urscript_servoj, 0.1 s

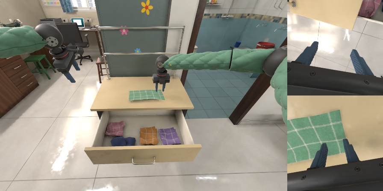R joints 97 33 -108 94 -85 75 -125, 832 -116 853, 0 0 -100, 7 -100 0, 38. L joints 118 68 -109 120 88 -80 -37, 704 372 1050, 30 1 -96, -95 -3 -30, 78. Torso joints 592. Base. Head 0 39. Camera 148 3 1362, 77 0 -64, 0 -100 0
servoj([1.7010, 0.5838, -1.8914, 1.6362, -1.4838, 1.3130, -2.1859]) # right
rq_move(167) # right
servoj([2.0608, 1.1820, -1.9111, 2.0940, 1.5365, -1.3956, -0.6385]) # left
rq_move(73) # left
set_torso([0.592])
set_base([0.000, 0.000, 0.0000])
set_head([0.0016, 0.6804])

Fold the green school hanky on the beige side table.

servoj([1.6861, 0.5790, -1.8990, 1.6338, -1.5083, 1.3003, -2.2080]) # right
